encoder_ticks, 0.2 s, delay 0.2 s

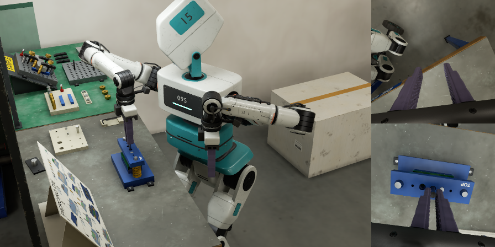R joints 126 27 -101 107 -57 88 -76, 373 -80 1001, 0 0 -100, 48 88 0, 11. L joints 137 65 -109 117 118 -103 0, 350 299 1018, 0 0 -100, 78 62 0, 44. Torso joints 272. Base. Camera 1433 1108 1994, -66 -56 -51, -64 77 -2
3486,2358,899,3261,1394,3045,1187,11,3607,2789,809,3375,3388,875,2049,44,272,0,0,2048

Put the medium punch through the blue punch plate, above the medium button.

3459,2361,883,3291,1362,3013,1204,0,3608,2790,810,3376,3388,874,2049,44,272,0,0,2048
